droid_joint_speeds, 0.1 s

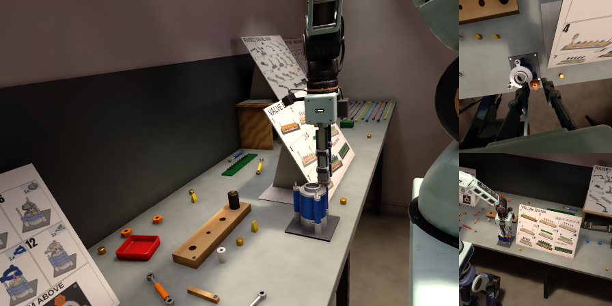R joints 12 21 -40 129 23 37 -74, 270 -264 128, -1 1 -100, 10 -100 -1, 32. Torso joints 391. Base. Camera 112 389 411, 50 -80 -31, -86 -49 -12

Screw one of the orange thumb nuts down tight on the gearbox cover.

[0.51, -0.14, 0.55, 0.05, -0.28, -0.16, -1.77, 0.76, 0.000, 0.000, 0.000, 0.00]
